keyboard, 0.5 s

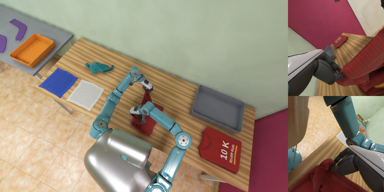R 24 1064 347, 15 99 -7, -89 17 42, 0, tips 16 42 124, 21 59 124, 2 52 126. L 121 1063 563, 16 98 -7, -89 18 41, 1, tips 16 -30 124, 21 -47 125, 3 -46 125. Base. Camera 1296, 7 90 44, 100 -8 0

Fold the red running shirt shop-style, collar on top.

L> x1 B -36 110 0.0
